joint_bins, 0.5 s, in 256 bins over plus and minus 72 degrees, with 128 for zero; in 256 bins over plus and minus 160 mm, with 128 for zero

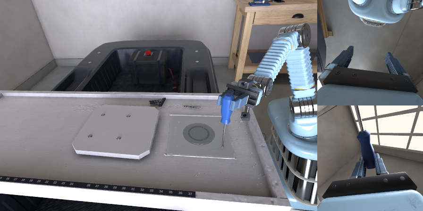R joints 10 -11 -29 109 -14 -34 -6, 446 -649 961, 77 -60 21, 61 79 3, 29. L joints -69 22 -18 59 -6 115 49, 311 -32 961, 0 0 -100, 0 100 0, 94. Torso joints 240. Camera 925 -758 1298, -80 -14 -59, -13 99 -7

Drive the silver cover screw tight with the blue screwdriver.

124 128 123 126 112 130 141 1 128 128 128 128 128 128 128 255 128
